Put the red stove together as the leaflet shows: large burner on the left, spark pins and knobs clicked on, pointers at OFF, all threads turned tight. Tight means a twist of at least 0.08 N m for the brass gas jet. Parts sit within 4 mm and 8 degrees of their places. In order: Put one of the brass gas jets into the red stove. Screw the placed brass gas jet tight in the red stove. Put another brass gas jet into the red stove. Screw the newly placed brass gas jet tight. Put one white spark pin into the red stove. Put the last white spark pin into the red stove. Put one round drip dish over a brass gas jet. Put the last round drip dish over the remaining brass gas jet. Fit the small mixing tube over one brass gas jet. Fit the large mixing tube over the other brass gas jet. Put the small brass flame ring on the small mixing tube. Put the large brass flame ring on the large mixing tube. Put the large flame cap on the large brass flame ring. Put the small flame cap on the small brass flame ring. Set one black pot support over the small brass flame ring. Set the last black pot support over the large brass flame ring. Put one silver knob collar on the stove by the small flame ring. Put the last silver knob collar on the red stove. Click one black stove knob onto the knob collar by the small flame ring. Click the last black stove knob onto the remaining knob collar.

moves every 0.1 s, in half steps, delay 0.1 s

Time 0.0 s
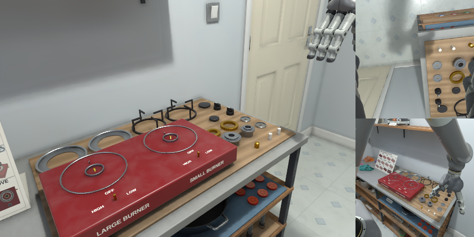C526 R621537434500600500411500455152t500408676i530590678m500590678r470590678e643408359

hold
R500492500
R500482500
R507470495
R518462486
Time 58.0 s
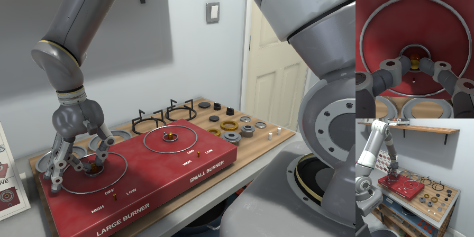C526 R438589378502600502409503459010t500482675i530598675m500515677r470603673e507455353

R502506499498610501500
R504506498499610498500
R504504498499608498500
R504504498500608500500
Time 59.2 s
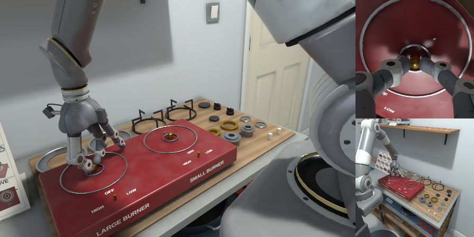C526 R438589378499600498547503588010t500483675i530598675m500516677r470603673e498453336

R501504497500608500500e485502472
R501504497500610500500
R501504497500610500500
R501504497500608500500
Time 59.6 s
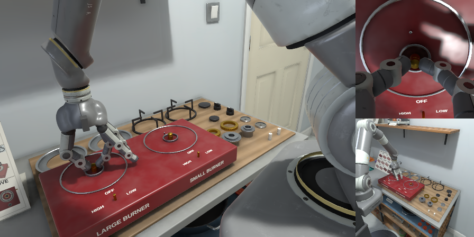C526 R438589378497600499597503524010t500482675i530598675m500515677r470603673e495454329

R499504498500608500500
R499504498500608500500
R501504497500598500500
R502506499500586500500e471520454
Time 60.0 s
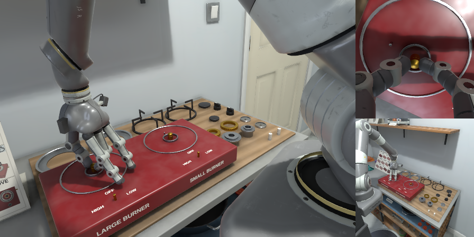C526 R438589378497600502584504446010t500482675i530598675m500515677r470603673e490456320

R502504499499570498500e464528446
R501504497499550498500e464532446
R502504499500528500500
R502504499
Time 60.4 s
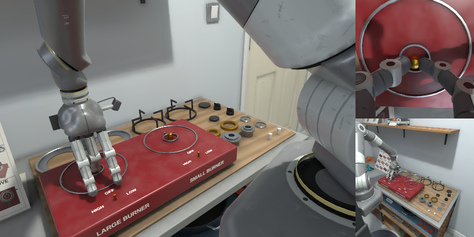C526 R438589378498600502551503414010t500482675i530598675m500515677r470603673e484461311

hold
hold
R501502497t500508497m500487495r500503498e493506490
R501500497t500501499m500498499r500501500e490510485
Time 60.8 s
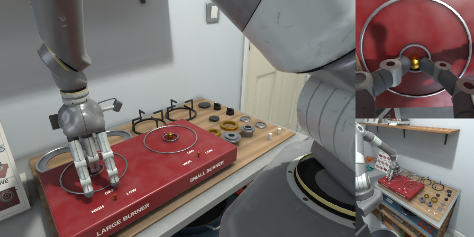C526 R438589378498600502549503413010t500482675i530598675m500515677r470603673e483461310

Rt500499500m500501500e492508486
R501500497500496500500t500498500m500503500
R502500499500476500500t500497500m500504500
R500500500500452500500
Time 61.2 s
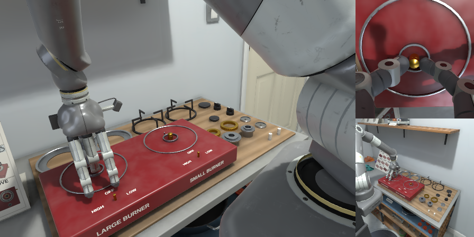C526 R438589378498600502553503415015t500479676i530598675m500517678r470603673e483462309

R501500502499426498500t500498499i500503498m500503500r500501500
R501500502499404498500
R501500502500394500500t500499500i500507496r500505497
R501498502500392500500i500514492m500501500r500508494
